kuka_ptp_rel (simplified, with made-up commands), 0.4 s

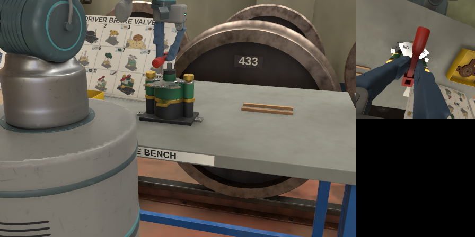R joints 27 18 122 4 41 -16, 423 -187 1039, 2 4 -100, 23 97 4, 13. Torso joints 247. Camera -670 -273 1251, 94 3 -33, 4 -100 1

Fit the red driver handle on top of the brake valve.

PTP_REL {A1 0.80, A2 1.16, A3 0.05, A4 1.62, A5 -0.83, A6 -1.58}
GRIP(0.0)
